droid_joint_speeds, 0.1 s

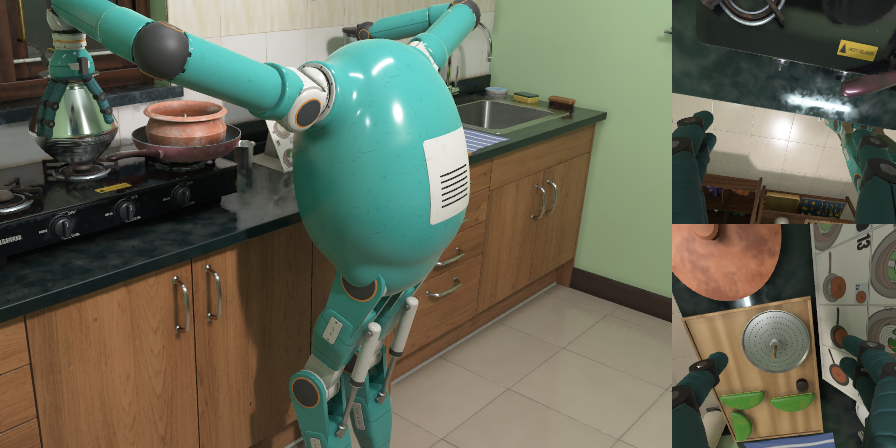R joints 68 112 -69 108 106 -74 27, 345 -508 154, 0 0 -100, 97 -24 0, 108, tips 0 -63 146, 12 62 147, -12 62 147. L joints 32 111 -10 96 -68 99 -79, 353 509 298, 0 0 -100, 0 -100 0, 126, tips 0 75 145, 12 -74 147, -12 -74 147. Torso joints 475. Base. Camera -912 1399 661, 54 -76 -36, -81 -59 3

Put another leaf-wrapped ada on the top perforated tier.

[-0.29, 0.09, -0.25, -0.65, 0.22, 0.32, -1.04, 0.14, 0.000, 0.000, 0.000, 0.000, 0.000, 0.000, 0.000, 0.000, 0.000, -0.01, 0.04, -0.02, 0.00, 0.03, -0.03, -0.02, 0.00, 0.000, 0.000, 0.000, 0.000, 0.000, 0.000, 0.000, 0.000, 0.000, 0.000, 0.000, 0.000, 0.00]
